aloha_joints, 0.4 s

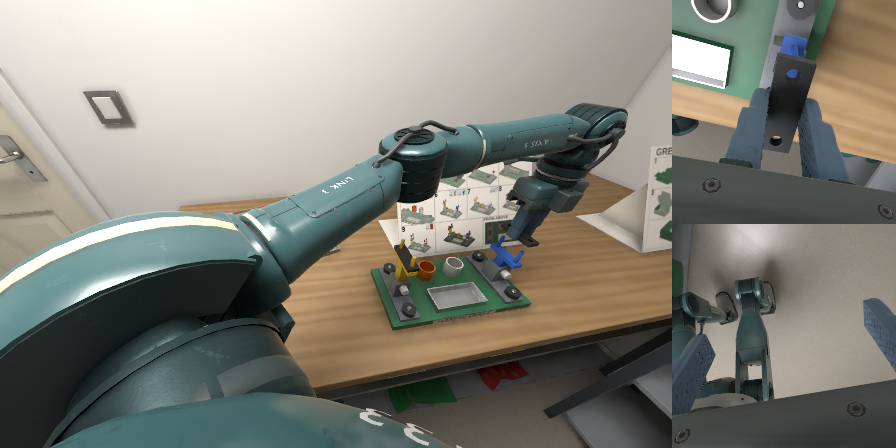R joints -4 124 30 113 131 -97 36, 329 -319 321, 0 0 -100, 0 -100 0, 110. L joints 98 3 -91 34 -84 97 -88, 622 91 168, -1 0 -100, 88 -48 -1, 23. Torso joints 325. Base. Head 49 37. Camera 86 65 467, 52 61 -60, 76 -65 0
[1.709, 0.054, -1.596, 0.585, -1.474, 1.686, -1.532, 0.21, -0.067, 2.169, 0.529, 1.966, 2.292, -1.686, 0.623, 1.00, 0.325, 0.000, 0.000, 0.000, 0.862, 0.648]

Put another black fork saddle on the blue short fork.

[1.690, 0.053, -1.601, 0.587, -1.479, 1.669, -1.570, 0.15, -0.066, 2.168, 0.529, 1.965, 2.292, -1.686, 0.622, 1.00, 0.325, 0.000, 0.000, 0.000, 0.862, 0.648]
